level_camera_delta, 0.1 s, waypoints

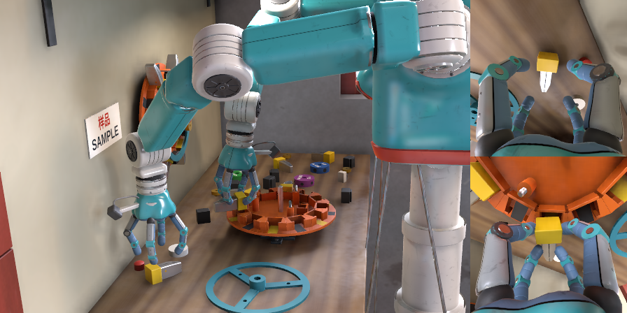R -24 492 1305, -13 99 3, -44 -3 -90, 37, tips 0 -29 122, 28 0 122, 0 21 122, -19 0 122. L -180 528 1122, 0 100 0, -100 0 6, 67, tips 0 40 124, 41 0 123, 0 -40 123, -41 0 123. Base. Camera 592, -1 29 96, 100 5 0

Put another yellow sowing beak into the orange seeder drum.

R503501498501502501486t500510497i485501495m498487494r515501493 L500500500t500500500i500500500m500501500r500500500 B500500500
